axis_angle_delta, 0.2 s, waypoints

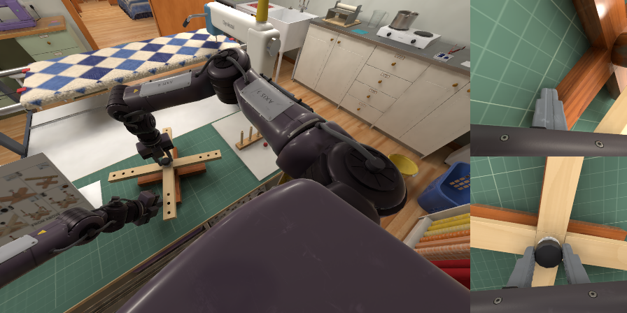R 570 -95 122, 0 0 -100, -23 -97 0, 34. L 475 4 21, 17 -55 -82, 24 -78 57, 0. Base. Head -44 54. Camera 110 -50 657, 42 -41 -81, -69 -72 0

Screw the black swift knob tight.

right position: 0.0 0.0 -0.2; rotation: -0.11 0.30 0.95 0.3; gripper: 4.8
left position: 0.0 0.0 0.1; rotation: -0.38 0.36 -0.85 0.6
base: 0.0 0.0 0.0
head: 0.3 0.0
